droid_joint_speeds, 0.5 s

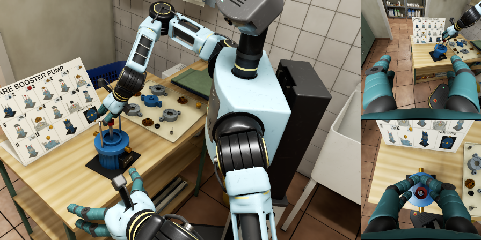R joints 108 34 -114 121 -113 83 26, 468 -136 1009, 45 -23 -86, -45 -90 0, 0, tips 19 -8 131, 19 5 131, -19 27 131, -19 -27 131. L joints -20 40 66 132 -65 92 -116, 339 335 1182, 59 -68 -43, -73 -68 8, 112, tips 19 66 131, 19 -66 131, -19 -66 131, -19 66 131. Torso joints 744. Base. Camera 220 686 1670, -1 -78 -62, -100 -4 8

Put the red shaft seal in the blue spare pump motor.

[0.01, 0.01, 0.01, 0.00, 0.02, 0.01, -0.01, 1.00, 0.000, 0.000, 0.000, 0.000, 0.000, 0.000, 0.000, -0.015, 0.002, 0.000, 0.017, 0.000, 0.00, 0.00, 0.00, 0.00, 0.00, 0.00, 0.00, 0.00, 0.000, 0.000, 0.000, 0.000, 0.000, 0.000, 0.000, 0.000, 0.000, 0.000, 0.000, 0.000, 0.000, 0.000, 0.000, 0.000]
